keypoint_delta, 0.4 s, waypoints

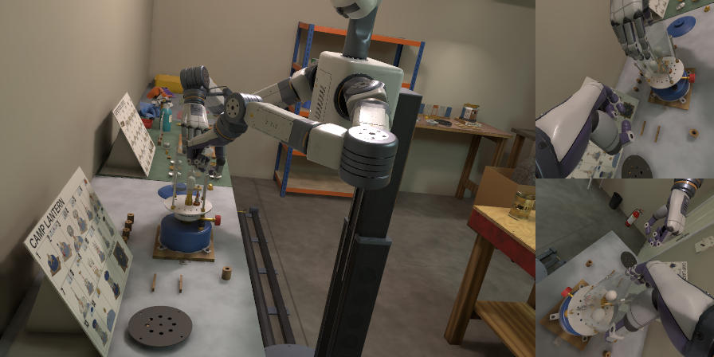R -150 413 1315, -4 100 -1, 29 0 -96, 96, tips 14 -16 122, 21 106 124, 4 105 125, -12 101 122, -27 98 106. L -96 405 1107, 0 100 -1, 80 0 -60, 6, tips 18 -32 106, 18 -62 108, 7 -43 74, -10 -40 66, -22 -39 60. Base. Camera 1538, 5 33 94, 99 -15 0

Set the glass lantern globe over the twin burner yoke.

R501541500500500495497500505t499523505i500490503m501489501r501496501l499502499 L500500500504500497497500503t500501500i500500500m500500500r500500499l500500500 B500500500
